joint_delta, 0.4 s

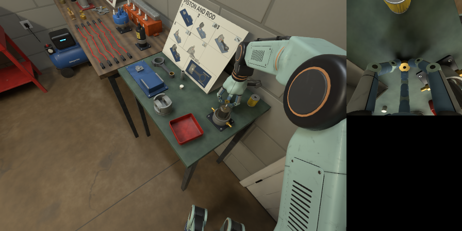R joints -14 36 75 -3 58 -149, 558 144 18, 0 0 -100, -96 27 0, 19, tips 0 -17 146, 15 9 146, -15 10 146. Torso joints 194. Base. Camera 44 233 580, 52 18 -83, 33 -94 0

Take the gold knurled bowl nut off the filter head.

R500500500500500500507t500495500i504502500m496503500 B500500500
